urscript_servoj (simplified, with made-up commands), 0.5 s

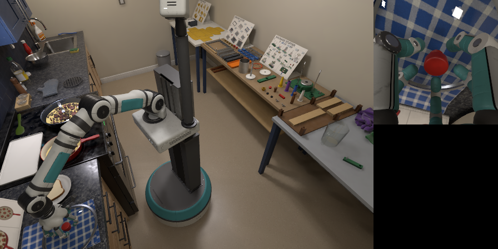R joints -21 54 66 0 60 -27, 693 248 193, 0 0 -100, 66 75 0, 58, tips 0 -37 147, 35 -11 147, 22 30 147, -21 30 147, -35 -12 146. Torso joints 751. Base. Camera 393 885 1125, -38 -61 -70, -81 58 -7
servoj([-0.3736, 0.9399, 1.1552, -0.0037, 1.0457, -0.4718])
rq_move(162)
set_thumb([0.000, -0.037, 0.147])
set_index([0.035, -0.011, 0.147])
set_middle([0.022, 0.030, 0.147])
set_ring([-0.021, 0.030, 0.147])
set_little([-0.035, -0.012, 0.146])
set_torso([0.751])
set_base([0.000, 0.000, 0.0000])

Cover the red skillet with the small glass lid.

servoj([-0.3727, 0.9431, 1.1554, -0.0037, 1.0396, -0.4728])
rq_move(161)
set_thumb([0.000, -0.037, 0.146])
set_index([0.035, -0.012, 0.147])
set_ring([-0.022, 0.029, 0.147])
set_little([-0.035, -0.012, 0.147])
set_base([0.000, 0.000, -0.0006])
